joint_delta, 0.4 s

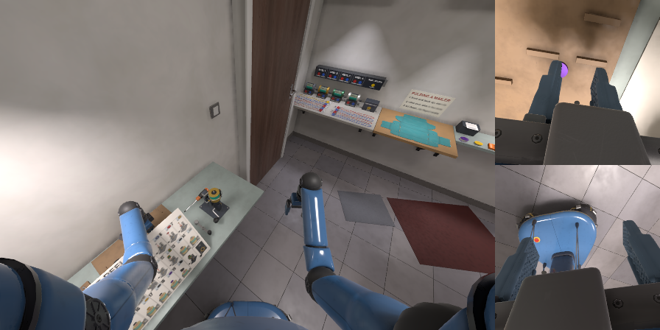R joints 1 14 101 0 -115 -1, 507 -225 233, 0 0 -100, 0 -100 0, 94. L joints 38 23 59 1 -82 -73, 465 513 76, 1 -1 -100, -57 -82 0, 34. Torso joints 835. Base. Camera 110 1 962, 69 2 -72, 2 -100 0

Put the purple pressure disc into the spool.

L539544380498579461500 B500500500
